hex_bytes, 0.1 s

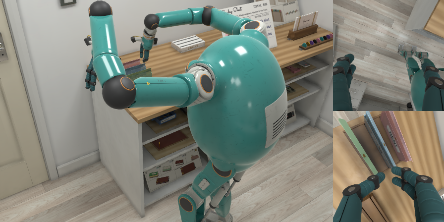R -100 891 1629, -19 94 27, -13 -30 94, 12, tips 0 -15 146, 12 14 147, -12 14 146. L -200 666 1073, -1 100 -1, 62 1 78, 126, tips 0 75 145, 12 -74 147, -12 -74 147. Base. Camera 1059, 1 60 80, 100 -2 0

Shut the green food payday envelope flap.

800800800800800800E718008008008008008008008008008008008008008008000008008008008008008008008008007F4729888
